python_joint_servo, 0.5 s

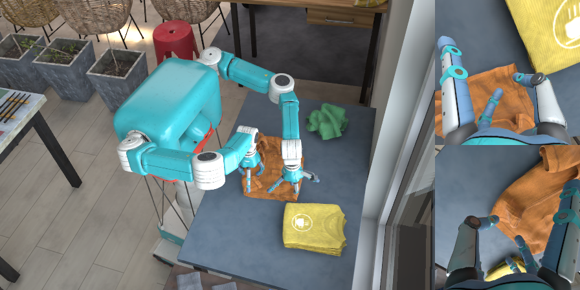R joints 105 27 -96 108 98 -65 77, 345 -10 90, 0 0 -100, 93 36 0, 42, tips 0 -27 123, 96 0 108, 0 28 123, -91 0 113. L joints 84 18 -75 68 -99 82 14, 518 10 64, 7 -2 -100, 61 -79 6, 27, tips 0 21 123, 94 0 111, 0 -20 123, -96 0 109. Torso joints 412. Base. Camera 839 -873 1369, -40 54 -74, 87 48 -12
right.servo_j([1.826, 0.467, -1.683, 1.887, 1.711, -1.135, 1.346])
right.gripper.move(0.042)
right.move_thumb(0.000, -0.027, 0.123)
right.move_index(0.096, 0.000, 0.108)
right.move_middle(0.000, 0.028, 0.123)
right.move_ring(-0.091, 0.000, 0.113)
left.servo_j([1.471, 0.322, -1.314, 1.194, -1.723, 1.435, 0.240])
left.gripper.move(0.027)
left.move_thumb(0.000, 0.021, 0.123)
left.move_index(0.094, 0.000, 0.111)
left.move_middle(0.000, -0.020, 0.123)
left.move_ring(-0.096, 0.000, 0.109)
torso.move(0.412)
base.move(0.000, 0.000, 0.000)

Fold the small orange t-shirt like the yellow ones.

right.servo_j([1.819, 0.466, -1.665, 1.905, 1.702, -1.150, 1.057])
right.move_thumb(0.000, -0.028, 0.123)
right.move_ring(-0.094, 0.000, 0.110)
left.servo_j([1.439, 0.301, -1.317, 1.153, -1.736, 1.424, 0.481])
left.gripper.move(0.029)
left.move_index(0.095, 0.000, 0.110)
left.move_middle(0.000, -0.021, 0.123)
left.move_ring(-0.097, 0.000, 0.108)
